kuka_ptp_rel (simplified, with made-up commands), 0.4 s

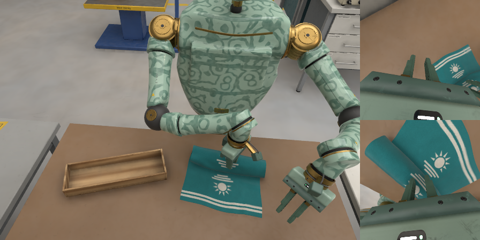R joints 60 3 -71 98 106 -138 79, 382 46 872, -2 1 -100, 83 -56 -2, 24. L joints 60 37 -44 95 92 -94 23, 595 178 960, 37 -39 -85, -71 -70 1, 25. Torso joints 312. Base. Camera 935 -71 1627, -70 -9 -71, -13 99 0

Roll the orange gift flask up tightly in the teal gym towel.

R: PTP_REL {A1 2.06, A2 0.21, A3 -0.70, A4 0.97, A5 2.59, A6 -0.21, A7 1.92}
L: PTP_REL {A1 -0.02, A2 0.03, A3 0.00, A4 0.06, A5 0.00, A6 0.00, A7 0.03}
